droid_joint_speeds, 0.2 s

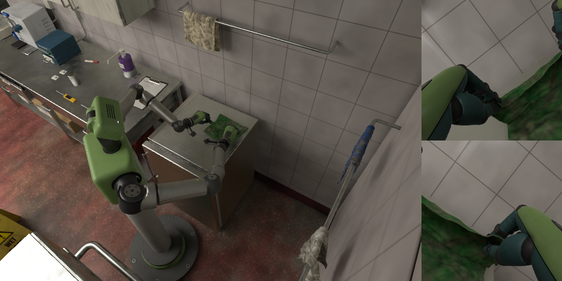R joints 73 9 -107 66 144 24 -56, 697 132 916, 52 41 -75, 58 47 66, 0, tips 14 43 125, 22 50 126, 6 51 127, -12 47 122, -28 49 109. L joints 70 55 -105 111 -16 -71 112, 603 274 926, 60 12 -79, -77 -19 -61, 0, tips 14 -47 123, 23 -53 126, 3 -52 126, -13 -47 121, -27 -49 109. Camera 187 -870 2253, 21 59 -78, 90 -43 -8

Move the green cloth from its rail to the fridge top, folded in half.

[0.02, 0.04, -0.05, 0.07, 0.11, -0.01, -0.03, 1.00, 0.000, 0.000, 0.000, 0.000, 0.000, 0.000, 0.000, 0.000, 0.000, 0.000, 0.000, 0.000, 0.000, 0.000, 0.000, -0.06, -0.04, -0.02, 0.02, -0.03, -0.07, -0.02, 1.00, 0.000, 0.000, 0.000, 0.000, 0.000, 0.000, 0.000, 0.000, 0.000, 0.000, 0.000, 0.000, 0.000, 0.000, 0.000]
